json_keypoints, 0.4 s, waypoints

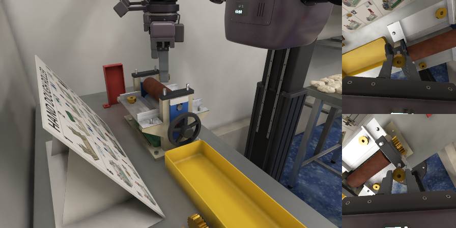R 402 -122 236, 0 0 -100, -52 -85 0, 26. L 471 75 230, 0 0 -100, -46 -89 0, 26. Base. Camera 696 526 391, -42 -78 -47, -88 48 -1
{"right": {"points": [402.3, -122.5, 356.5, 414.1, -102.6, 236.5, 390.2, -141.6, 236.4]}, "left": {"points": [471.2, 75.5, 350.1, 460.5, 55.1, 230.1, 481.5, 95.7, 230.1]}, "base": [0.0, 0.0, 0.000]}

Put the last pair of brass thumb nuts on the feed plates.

{"right": {"points": [395.2, -112.1, 358.6, 413.2, -106.1, 238.6, 377.0, -117.3, 238.6]}, "left": {"points": [481.1, 64.3, 350.9, 468.8, 49.5, 230.9, 492.5, 79.1, 230.8]}, "base": [0.0, -0.1, 0.000]}
